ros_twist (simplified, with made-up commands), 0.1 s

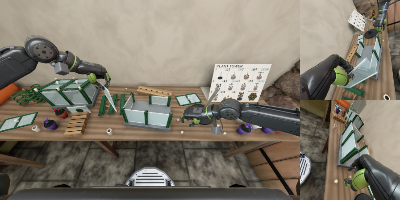R 370 -206 144, 0 1 -100, 54 84 1, 15, tips 15 25 124, 15 67 126, 6 44 74, -10 40 66, -21 39 59. L 455 216 335, -1 -3 -100, -63 78 -2, 0, tips 15 -42 124, 24 -54 125, 7 -55 125, -10 -43 56, -22 -42 51. Base. Head 0 49. Camera 100 0 650, 66 0 -75, 0 -100 0

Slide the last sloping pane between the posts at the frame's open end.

right_twist: {linear: {x: 0.000, y: 0.000, z: 0.000}, angular: {x: 0.00, y: 0.00, z: 0.00}}
right_gripper: {position: 0.015}
right_thumb: {thumb_x: 0.000, thumb_y: 0.000, thumb_z: 0.000}
right_index: {index_x: 0.000, index_y: 0.000, index_z: 0.000}
right_middle: {middle_x: 0.000, middle_y: 0.000, middle_z: 0.000}
right_ring: {ring_x: 0.000, ring_y: 0.000, ring_z: 0.000}
right_little: {little_x: 0.000, little_y: 0.000, little_z: 0.000}
left_twist: {linear: {x: 0.019, y: -0.235, z: 0.003}, angular: {x: -0.02, y: -0.04, z: -0.56}}
left_gripper: {position: 0.000}
left_thumb: {thumb_x: 0.000, thumb_y: 0.000, thumb_z: 0.000}
left_index: {index_x: 0.000, index_y: 0.000, index_z: 0.000}
left_middle: {middle_x: 0.000, middle_y: 0.000, middle_z: 0.000}
left_ring: {ring_x: 0.000, ring_y: 0.000, ring_z: 0.000}
left_little: {little_x: 0.000, little_y: 0.000, little_z: 0.000}
cmd_vel: {linear: {x: 0.000, y: 0.000}, angular: {z: 0.00}}
head: {pan: 0.00, tilt: 0.00}
